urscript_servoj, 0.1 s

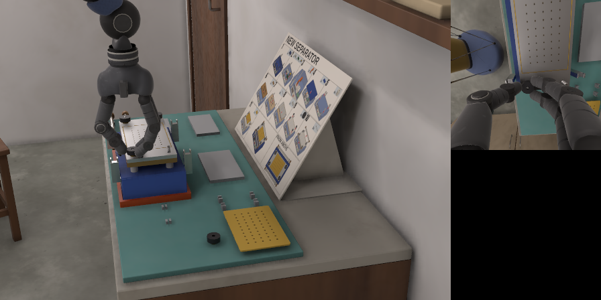R joints 141 25 -126 127 -55 30 -167, 583 -81 135, -1 0 -100, 99 -11 -1, 15, tips 0 -19 176, 15 18 178, -15 19 178. Torso joints 525. Base. Camera 577 -1286 650, 15 90 -41, 98 -18 -2
servoj([2.4555, 0.4332, -2.2006, 2.2114, -0.9519, 0.5237, -2.9172])
rq_move(230)
set_thumb([0.000, -0.019, 0.176])
set_index([0.015, 0.018, 0.178])
set_middle([-0.015, 0.019, 0.178])
set_torso([0.525])
set_base([0.000, 0.000, 0.0000])

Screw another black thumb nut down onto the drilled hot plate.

servoj([2.4378, 0.4409, -2.1783, 2.2083, -0.9767, 0.5213, -2.6148])
rq_move(255)
set_thumb([0.000, -0.014, 0.175])
set_index([0.015, 0.013, 0.176])
set_middle([-0.015, 0.016, 0.177])
set_base([0.000, 0.000, 0.0001])
